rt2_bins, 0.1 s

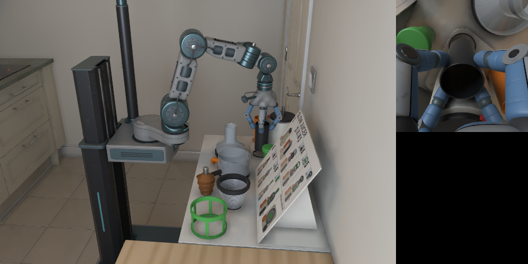R 540 -27 137, 0 0 -100, 14 99 0, 52, tips 0 -36 156, 35 0 157, 0 35 157, -35 0 157. Base. Camera 460 -1446 761, -12 90 -42, 99 12 -2

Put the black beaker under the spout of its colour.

0 127 128 122 128 128 128 197 128 128 128 128 128 128 128 128 128 128 128 128 128 128 128
